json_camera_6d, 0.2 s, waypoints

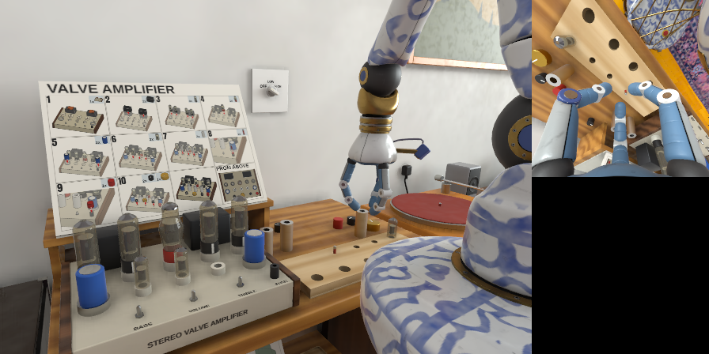R 208 57 684, -2 97 24, -70 17 -70, 28, tips 0 -23 146, 19 11 146, -19 11 146. Base. Camera 1151, 1 -97 -25
{"arm": {"position": [0.208, 0.057, 0.684], "rotation": [0.719, 0.181, -0.671, -0.695, 0.165, -0.700], "gripper": 0.028, "thumb": [0.000, -0.023, 0.146], "index": [0.019, 0.011, 0.146], "middle": [-0.019, 0.011, 0.146]}, "base": [0.000, 0.000, 0.000]}

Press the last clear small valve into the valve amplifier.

{"arm": {"position": [0.247, 0.053, 0.720], "rotation": [0.690, 0.193, -0.697, -0.723, 0.169, -0.669], "gripper": 0.028, "thumb": [0.000, -0.022, 0.146], "index": [0.018, 0.010, 0.146], "middle": [-0.020, 0.011, 0.146]}, "base": [0.000, 0.000, 0.000]}
